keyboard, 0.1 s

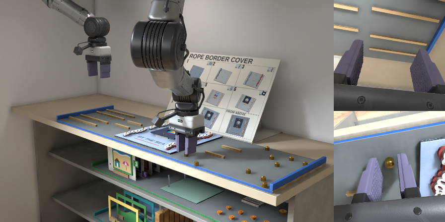R 56 381 1169, 0 100 0, -70 0 71, 24. L -257 217 1573, 0 100 0, -70 0 71, 67. Base. Camera 415, 0 22 97, 100 0 0

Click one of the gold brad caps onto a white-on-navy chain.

R> f3
